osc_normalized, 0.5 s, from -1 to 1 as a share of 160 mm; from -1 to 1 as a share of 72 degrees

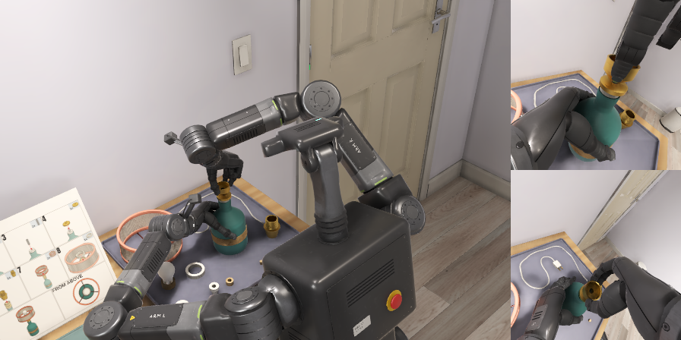R 496 -24 969, 1 0 -100, 30 -95 0, 33, tips 14 21 124, 24 70 125, 6 69 125, -10 43 56, -22 41 51. L 491 -33 837, -41 -71 -58, -86 51 -1, 96, tips 17 13 122, 22 -106 124, 5 -97 126, -12 -96 122, -28 -97 106. Base. Camera -534 694 1910, 63 -51 -58, -65 -76 -3

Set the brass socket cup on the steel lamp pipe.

[-0.004, -0.004, 0.000, -0.001, 0.001, -0.061, 0.19, -0.033, -0.136, 0.026, 0.012, 0.073, 0.013, 0.000, 0.060, 0.014, 0.000, 0.000, 0.000, 0.000, 0.000, 0.000, 0.002, 0.001, -0.001, 0.000, 0.000, 0.000, -0.76, -0.008, -0.004, 0.000, 0.000, 0.000, 0.000, 0.000, 0.000, 0.000, 0.000, 0.000, 0.000, 0.000, 0.000, 0.000, 0.000, 0.000, 0.000]
